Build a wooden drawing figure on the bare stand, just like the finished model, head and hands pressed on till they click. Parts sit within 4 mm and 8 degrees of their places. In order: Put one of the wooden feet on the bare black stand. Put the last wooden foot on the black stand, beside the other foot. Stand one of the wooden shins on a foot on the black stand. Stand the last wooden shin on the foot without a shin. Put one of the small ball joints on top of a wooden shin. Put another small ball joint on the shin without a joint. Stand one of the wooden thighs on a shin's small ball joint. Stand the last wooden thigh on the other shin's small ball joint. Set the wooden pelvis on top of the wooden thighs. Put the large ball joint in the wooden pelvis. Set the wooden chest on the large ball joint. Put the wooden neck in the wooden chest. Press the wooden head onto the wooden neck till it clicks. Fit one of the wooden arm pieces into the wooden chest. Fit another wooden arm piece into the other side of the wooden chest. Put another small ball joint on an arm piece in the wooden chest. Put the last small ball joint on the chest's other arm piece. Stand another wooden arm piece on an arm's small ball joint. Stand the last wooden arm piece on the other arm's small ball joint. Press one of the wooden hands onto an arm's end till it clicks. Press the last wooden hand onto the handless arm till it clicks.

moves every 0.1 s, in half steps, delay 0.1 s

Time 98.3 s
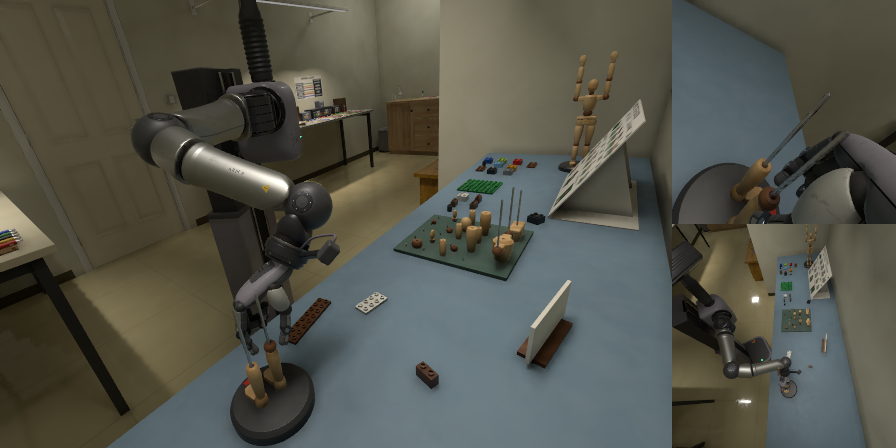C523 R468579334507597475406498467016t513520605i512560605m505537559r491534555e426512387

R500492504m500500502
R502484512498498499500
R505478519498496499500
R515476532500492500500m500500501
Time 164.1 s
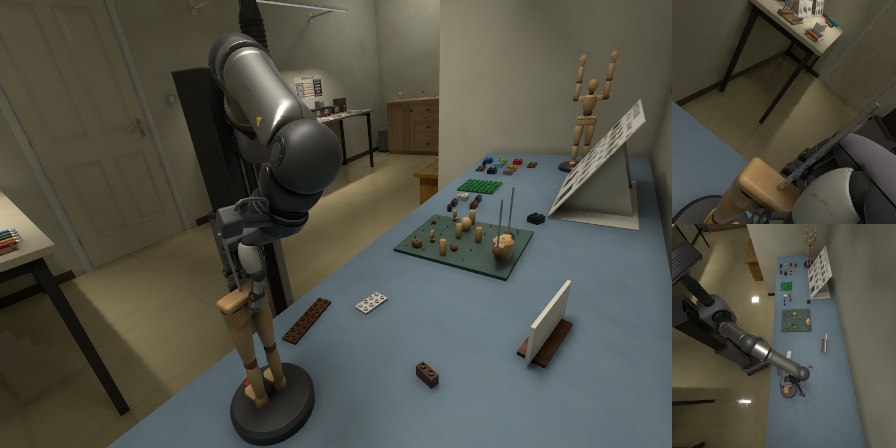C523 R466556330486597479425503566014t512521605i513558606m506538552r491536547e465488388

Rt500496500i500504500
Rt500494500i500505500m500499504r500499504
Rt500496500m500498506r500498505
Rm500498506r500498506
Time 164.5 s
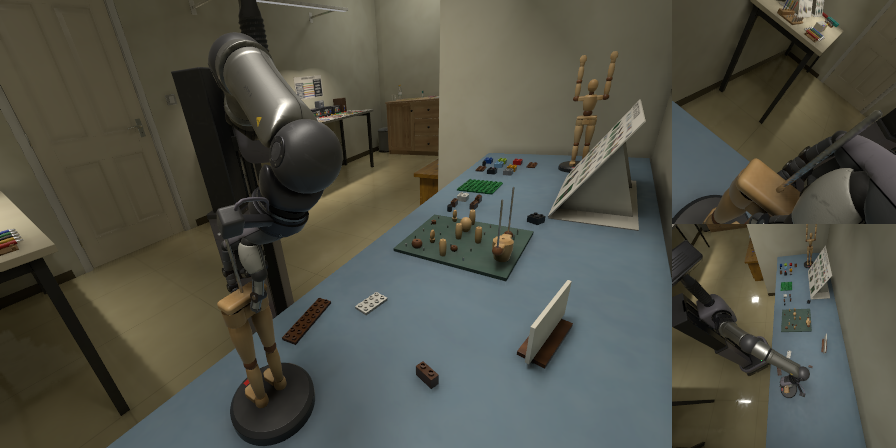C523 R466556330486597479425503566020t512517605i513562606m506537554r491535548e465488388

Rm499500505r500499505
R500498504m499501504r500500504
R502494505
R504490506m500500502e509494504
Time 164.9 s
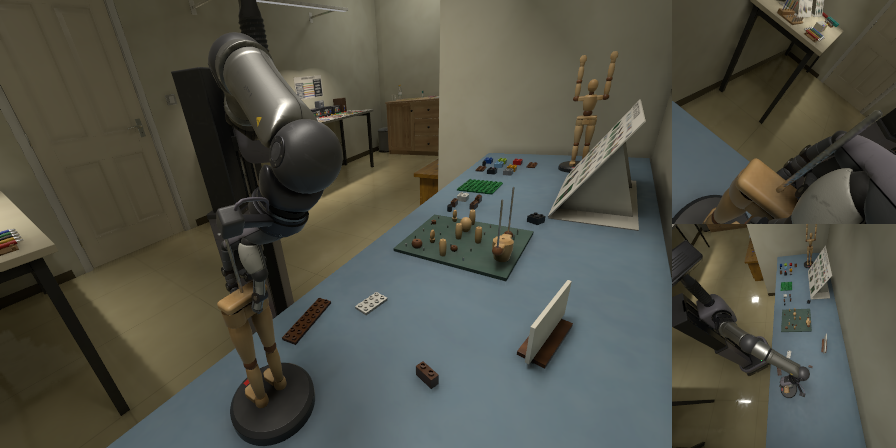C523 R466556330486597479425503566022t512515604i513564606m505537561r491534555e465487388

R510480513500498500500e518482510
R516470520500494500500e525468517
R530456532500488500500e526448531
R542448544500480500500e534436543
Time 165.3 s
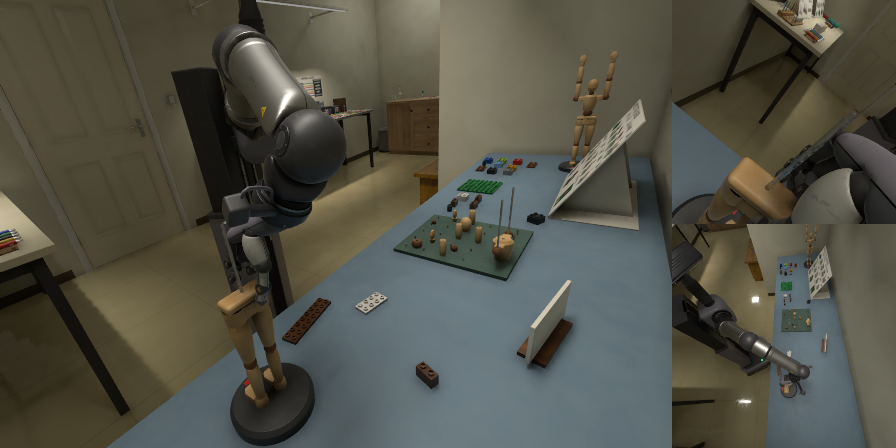C523 R469551333486597479423503564022t512515604i513564606m505536562r491534555e468481392

R555442556502468501500e548424561
R564440564503460499500e551422574
R572448572503454499500e550428582
R576460578503452499500e545438584
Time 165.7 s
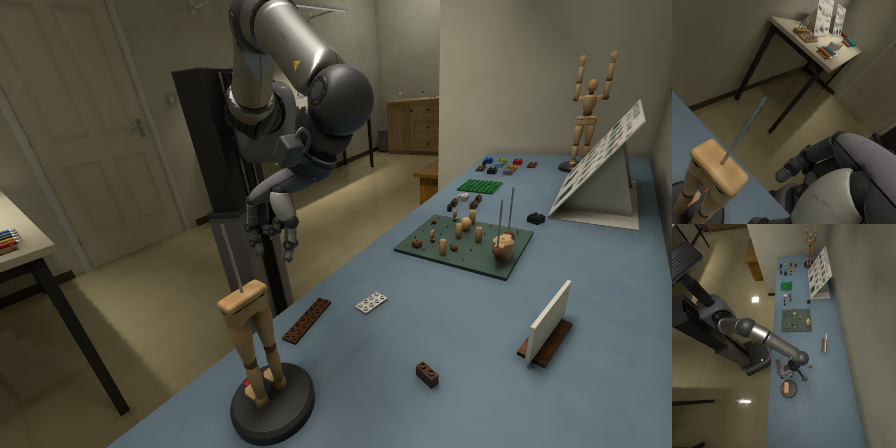C523 R481541343492597477410503544022t512515605i513564606m505536562r491534555e477467405

R574480581504452500500
R575498586507454499500
R571516589507454499500
R570528592507454499500e522478551
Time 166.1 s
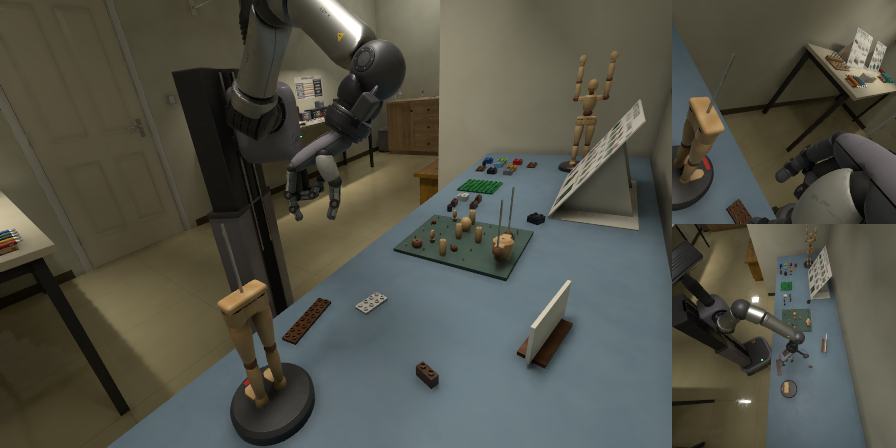C523 R494540358499598479401502516022t512515605i513564606m505536562r491534555e483459418

R569536594508454501500e523486544
R569542594508454501500
R568548592508456501500
R566552591510456502500
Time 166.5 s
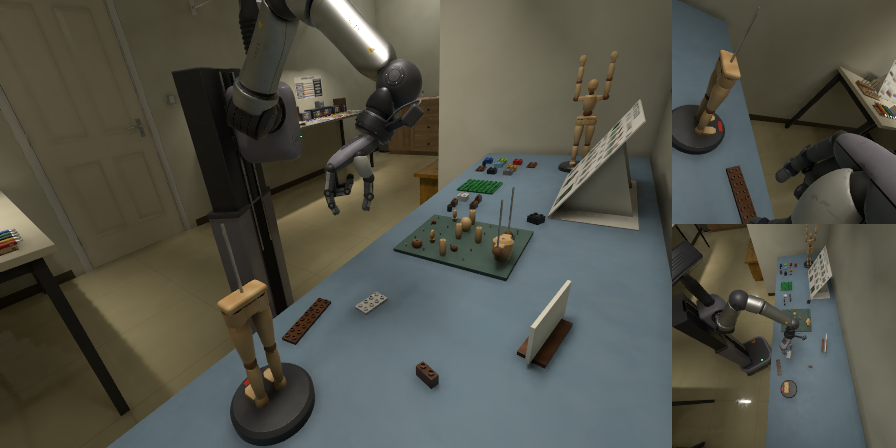C523 R506547373503598483400501490022t512515605i513564606m505536562r491534555e488457427

R562558589510456502500e536514533
R559562586510454502500e538520529
R557566585507454503500e541526530
R556570584507456503500
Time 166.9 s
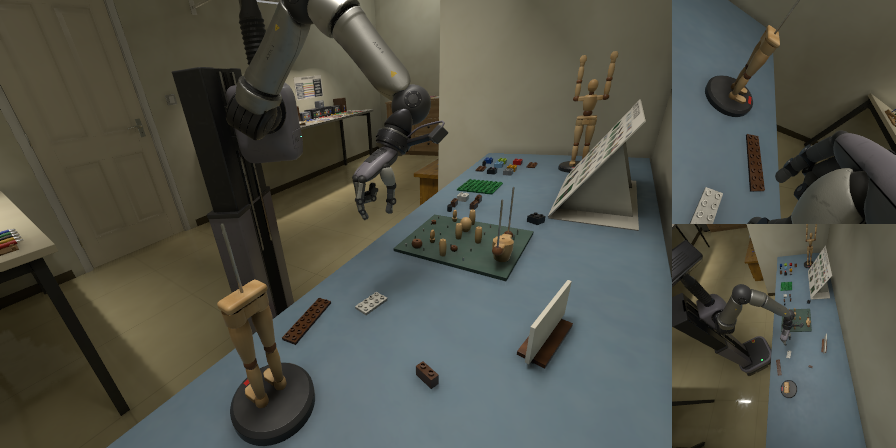C523 R517558389505599489407500463022t512515605i513564606m505536562r491534555e496461433

R555570586507458503500
R554570588507458503500
R555566591506458502500
R554564592504460502500e544546551
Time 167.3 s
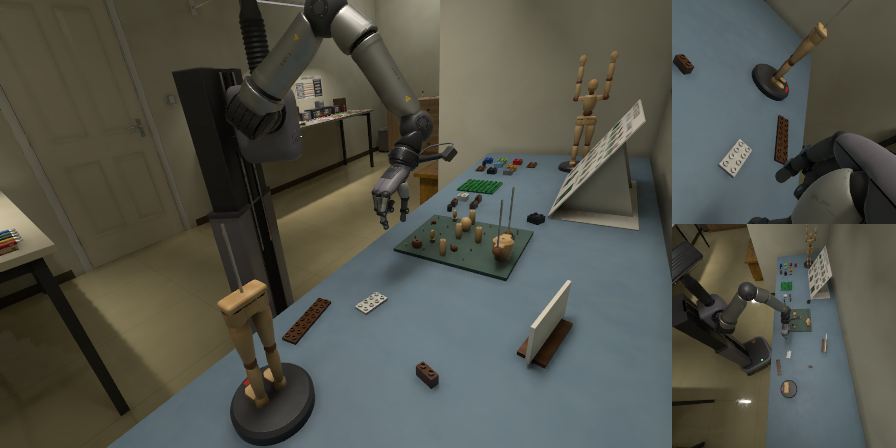C523 R528571405504600494421500439022t512515605i513564606m505536562r491534555e505468441

R552562593502462501500e539548551
R550562593500464500500e537550552
R545560584500468500500
R540558575500472500500
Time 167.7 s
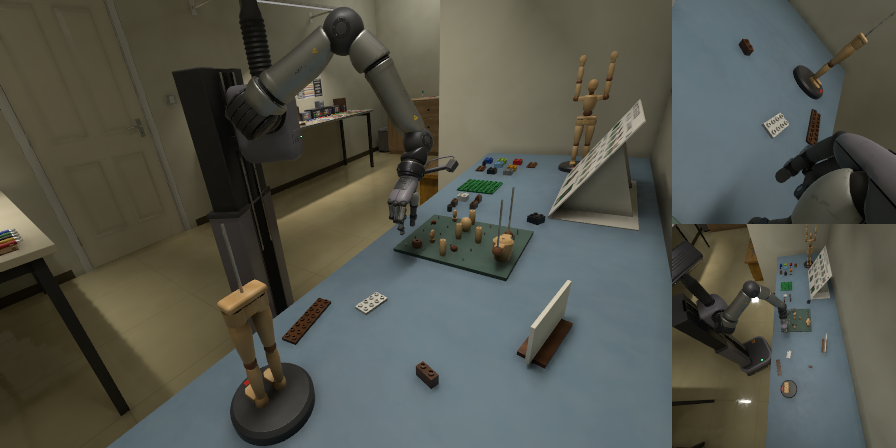C523 R538584423504600496439499421022t512515605i513564606m505536562r491534555e512477451

R532550559500478500500e521546528
R522540542501484498500
R512528523
R506518511501496498500
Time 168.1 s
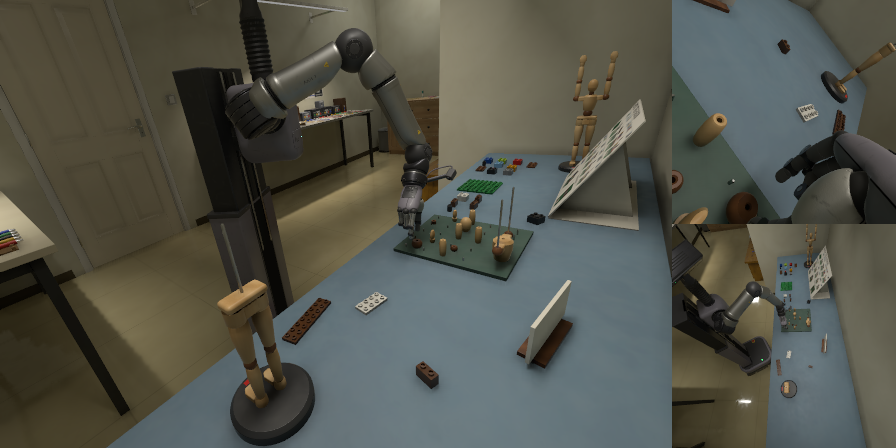C523 R543592431504600497448500414022t512515605i513564606m505536562r491534555e515485455

hold
R499502502
R497500501500500500500
hold
hold
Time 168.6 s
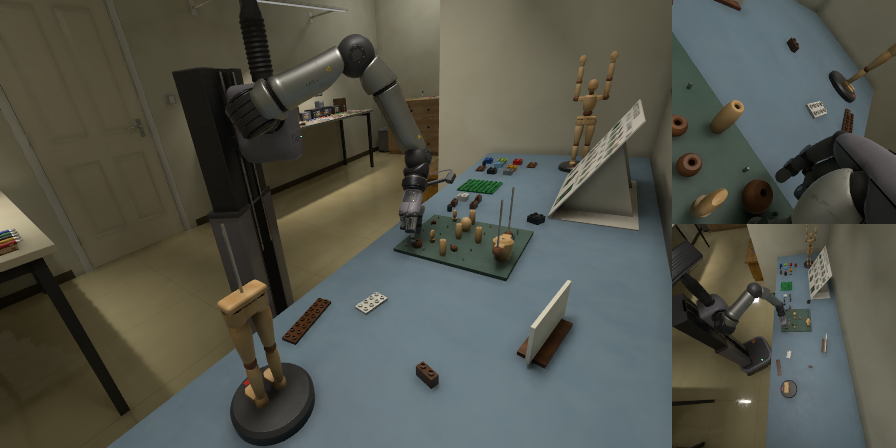C523 R543594432505600497449500414022t512515605i513564606m505536562r491534555e515486456

hold
R500498500
R500500500
R501504498
R502512496
R502520496
R502522496
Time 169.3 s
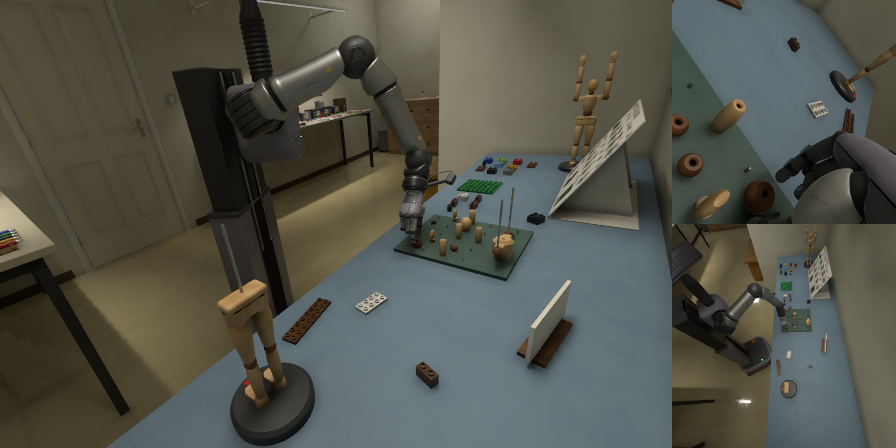C523 R544596431504600497449500414022t512515605i513564606m505536562r491534555e516488455

R501518498
hold
R499504502
hold
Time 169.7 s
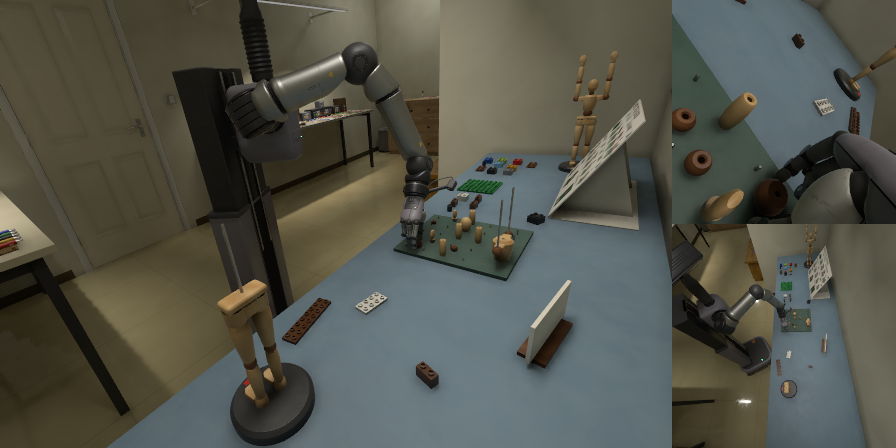C523 R544598431504600497449500414022t512515605i513564606m505536562r491534555e517490455

hold
hold
Rt501505500i500494500
hold
Ri500494500
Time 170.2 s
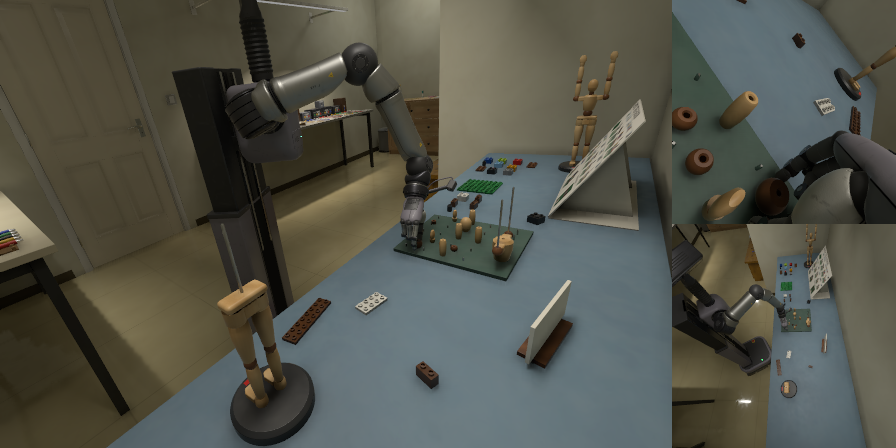C523 R544598431505600497449500414016t513519605i513559606m505536562r491534555e517490455

Rt500504500i500494500
Rt500504500i500494500
Rt500501499i500497499
Rt500505499i500494498m500500498r500500499
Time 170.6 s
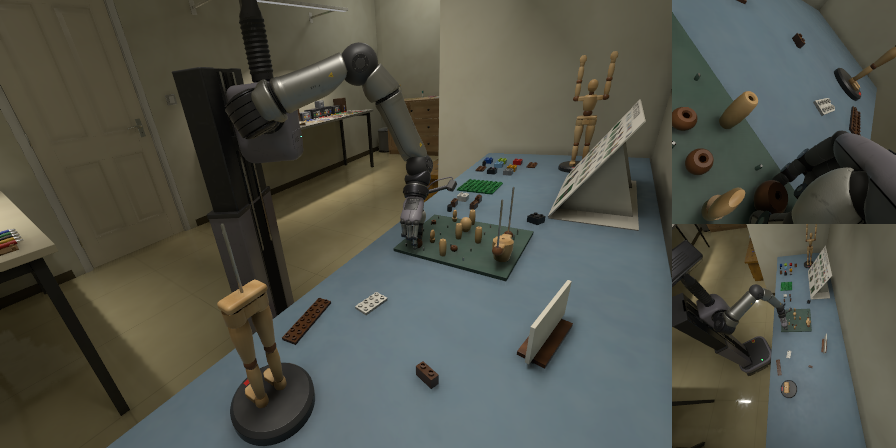C523 R544598431505600497449500414014t513520605i513557606m505536562r491534555e517490455

Rm500500497r500500497
R499496502t501508499i501494499
R497492501m500500497
R499484502t500507499m500500497r500500498
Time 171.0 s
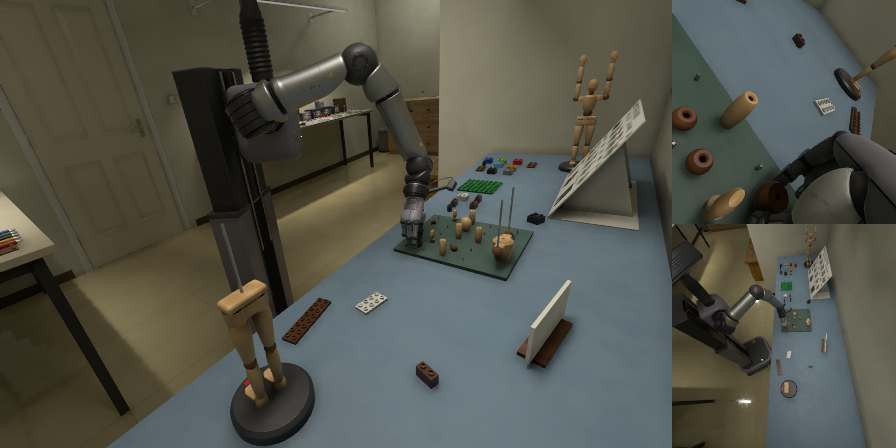C523 R544598431505600497449500414013t513520605i513557606m505536559r491534552e516490455

R499476502i501493499r500500498
R499472502t500505499i500494499r500501498
R497476501
R500482500
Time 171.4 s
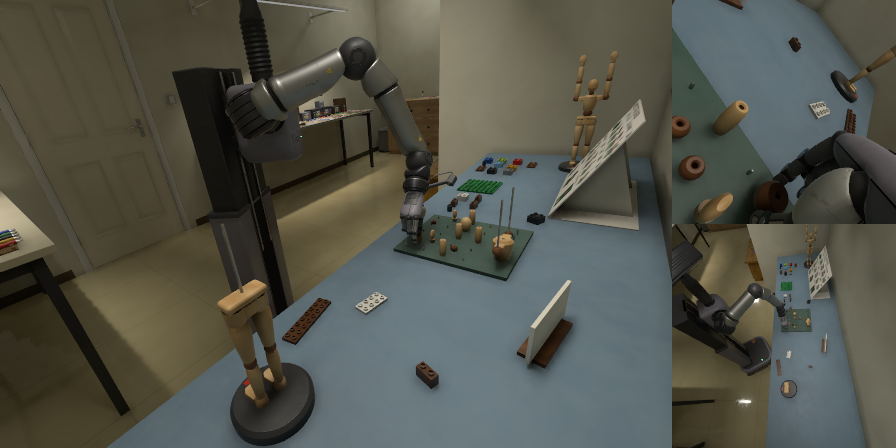C523 R544593431505600497449500414014t513520605i512557606m505536557r491535550e515486456

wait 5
R497498501
R498500499
hold
hold
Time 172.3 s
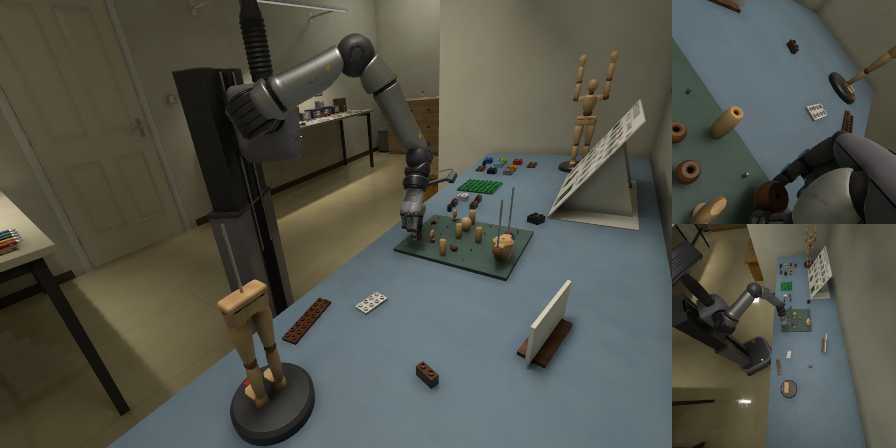C523 R544593431505600497449500414014t513520605i512557606m505536557r491535550e515485455

R497498501
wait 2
R498494499
R493486495e496488490
R485476483
R476466470
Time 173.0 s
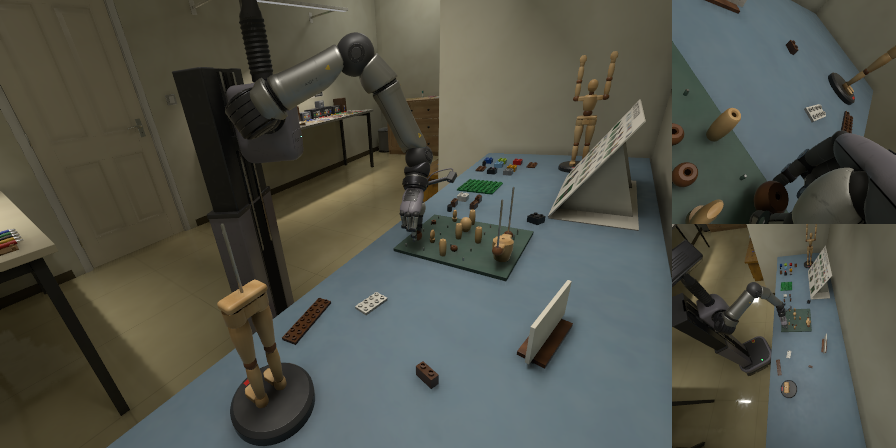C523 R543592430505600497449500414014t513520605i512557606m505536557r491535550e514483454

R461454453
R449444440
R440440425
R435438418e456436460
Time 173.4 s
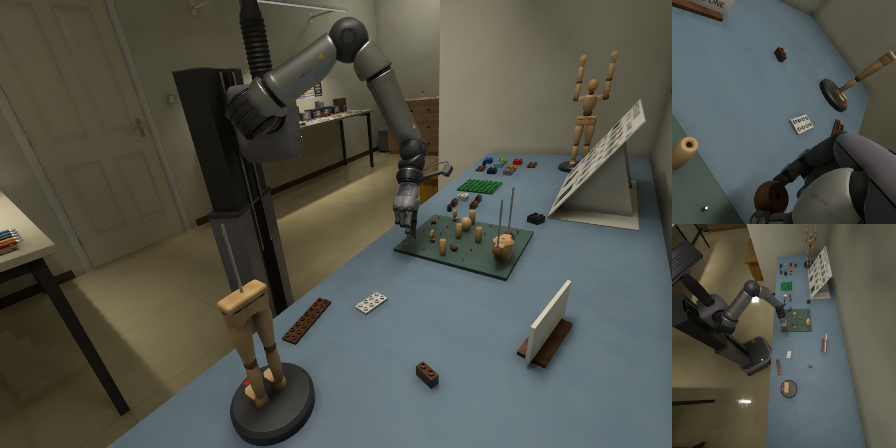C523 R535582419505600497449500414014t513520605i512557606m505536557r491535550e509473450

R433438413e451438456
R431438412e449442457
R431438412499500502500e445446460
R430438414t500506499i501493498
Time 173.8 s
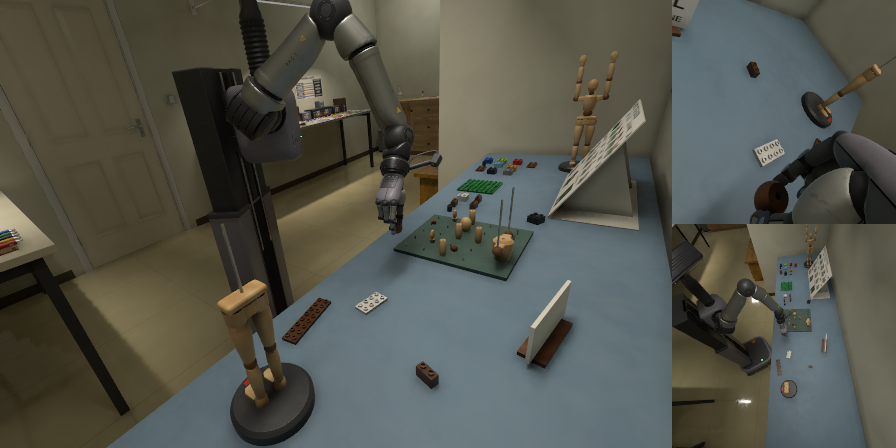C523 R524572405505600497449500414014t513520605i512557606m505536557r491535550e500462442

R430438414
R430438414m500501499
R433438413e432460460
R433438413
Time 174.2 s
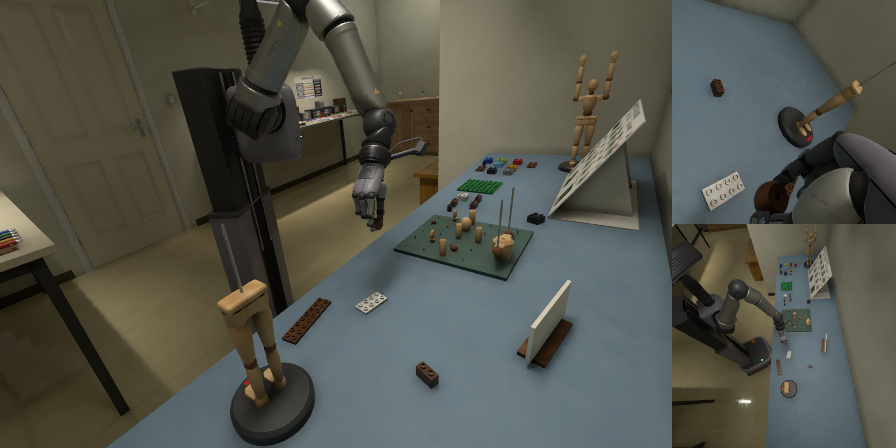C523 R511561388504600497449500414014t512520605i512556605m505537556r491535550e488454436

R433440413499500502500
R433440413
R433438413
R431438412e447484486
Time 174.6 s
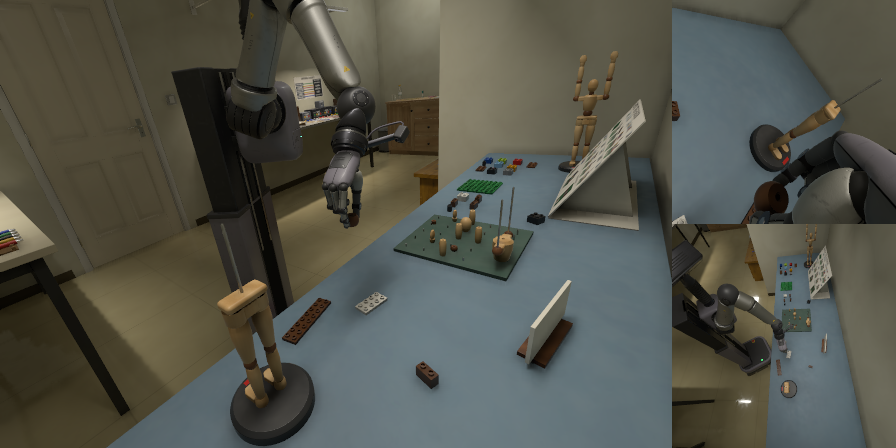C523 R499550372504600498449500414014t512520605i512556605m505537556r491535550e475449429

R431438412e465488496
R433438413499500502500e479494498
R433436413e482496492
R433438413e480500485
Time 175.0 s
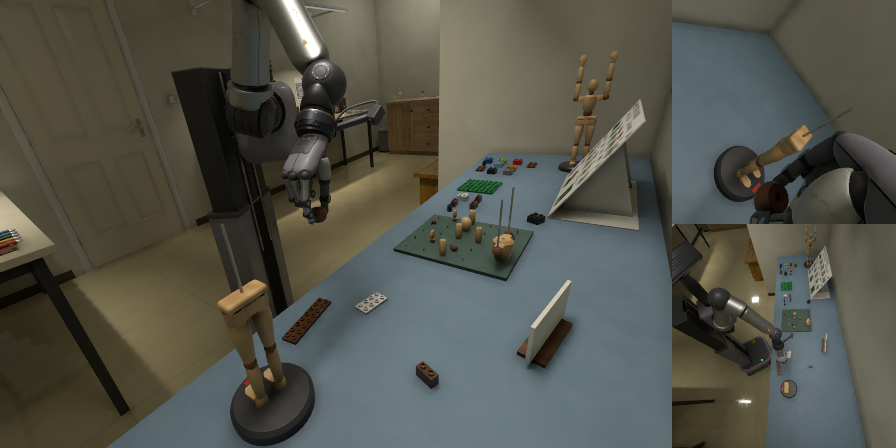C523 R486539356504600498449500414014t512520605i512556605m505537556r491535550e469447428

R431438412e479504478
R433440413e481508473
R438448422e485510470
R444458431499502502500e490512467
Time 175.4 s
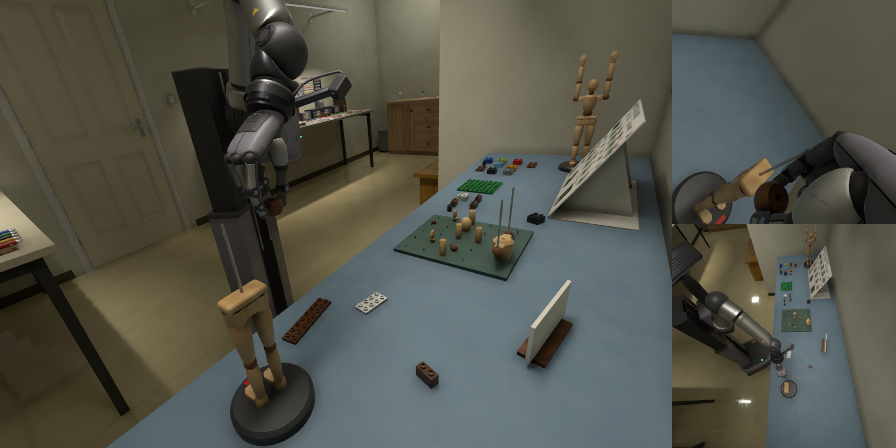C523 R474528339504600498449500414014t512520605i512556605m505537556r491535550e465448424

R458470445e496514472
R469482461e503514477
R481492477e508510486
R491498490e510506491
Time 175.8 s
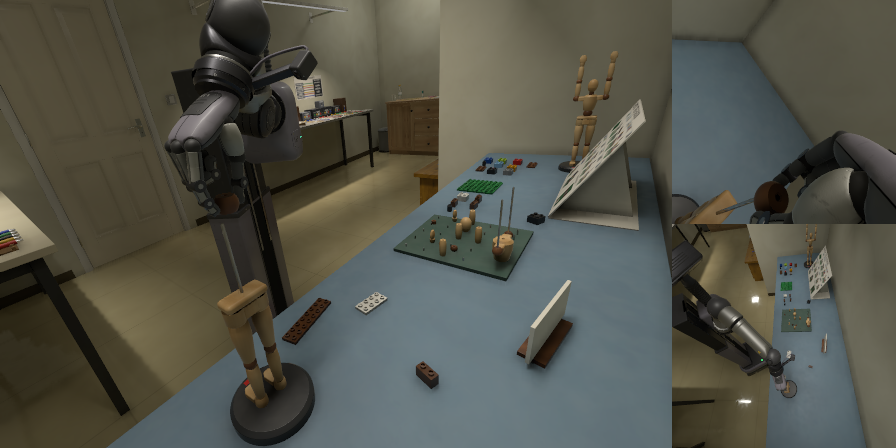C523 R466523330503600498448500414014t512520605i512556605m505537556r491535550e464450419

Re508504497
hold
R501500503
hold
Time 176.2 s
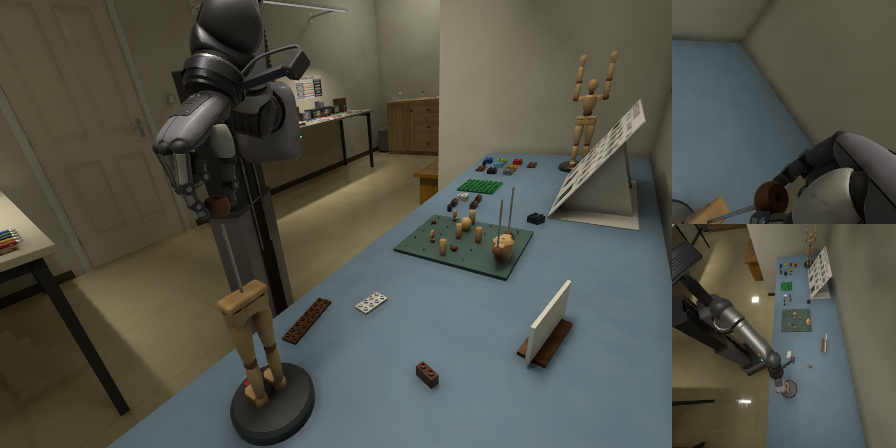C523 R465523329503600497448499414014t512520605i512556605m505537556r491535550e465450419

hold
hold
hold
R501498503
R503498503
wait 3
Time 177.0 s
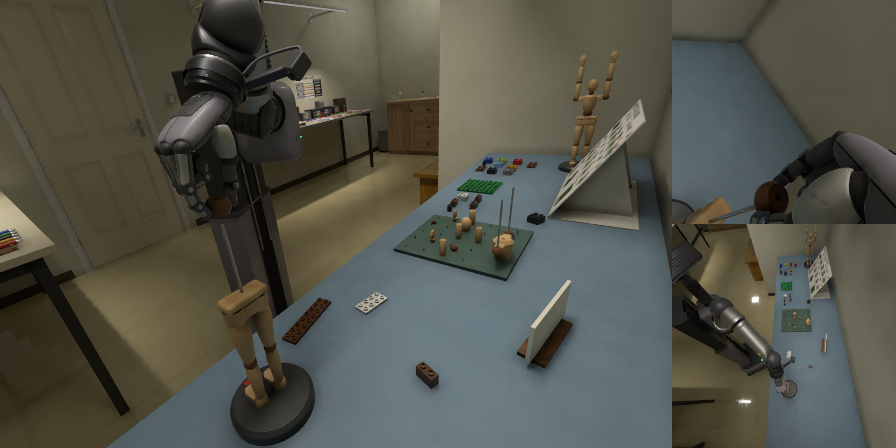C523 R466523329503600497448499414014t512520605i512556605m505537556r491535550e466450419

hold
R499502502502500496500
R497506501504500495500e494502493
R496510500505500493500e498504490
R495512502e503504493
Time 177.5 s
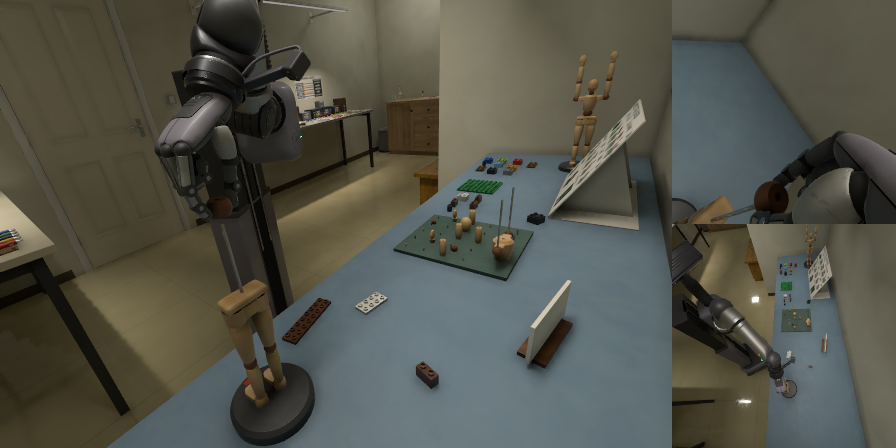C523 R466524329505600499448502414014t512520605i512556605m505537556r491535550e465451418

R498512504502500496500e505506493
R498512504e509506495
R499508502e512506497
R499506502e512506497
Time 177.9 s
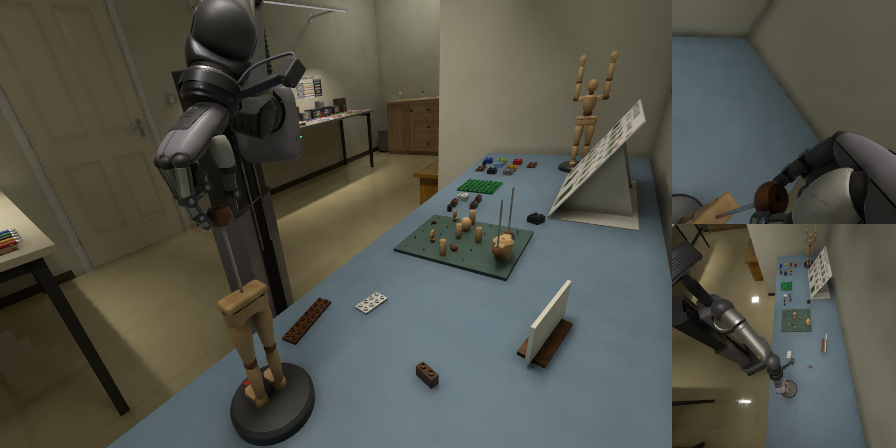C523 R465527329507600500448504414014t512520605i512556605m505537556r491535550e466451418

hold
hold
R501498503
hold
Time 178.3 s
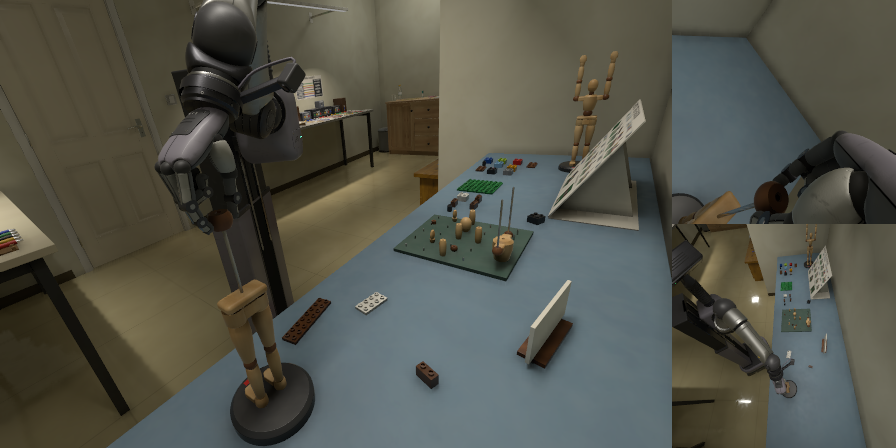C523 R465527329507600500448504414014t512520605i512556605m505537556r491535550e467452418

hold
R501502503
R501508503
R501520503496500494500
R499532502492500488500
R498546504489500480500
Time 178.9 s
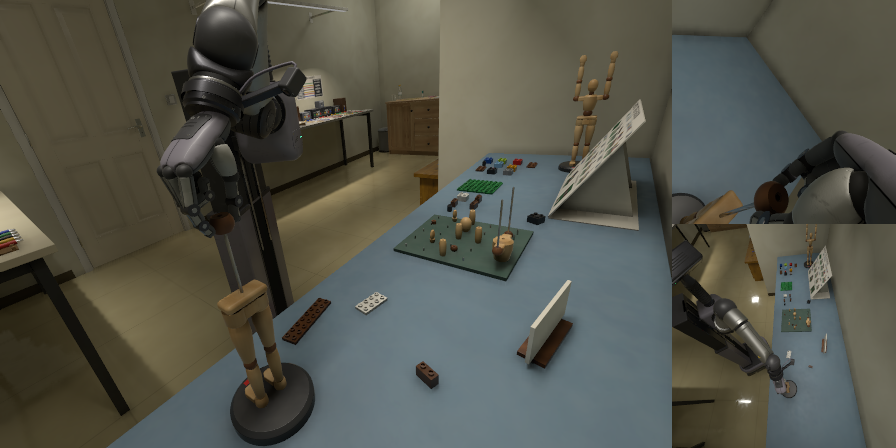C523 R465530329509600499449504414014t512520605i512556605m505537556r491535550e467452417

R498556506486500477500
R498566506487502479500t501505499i501496499
R498568504491502485500m500500501
R501560503495502491500t501506499
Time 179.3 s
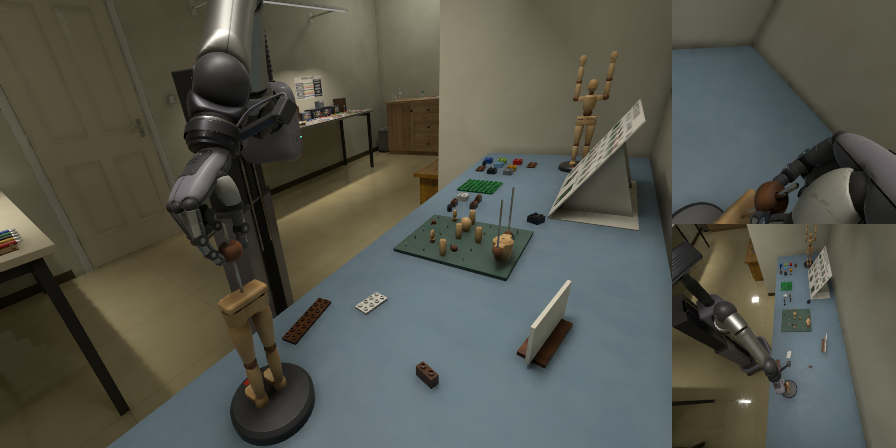C523 R465540329521597491449503414013t512521605i513556605m505537556r491535550e467454413

R501548503
R501530503t500501500i500498500r500500501
R501516503t500501500i500498500
hold
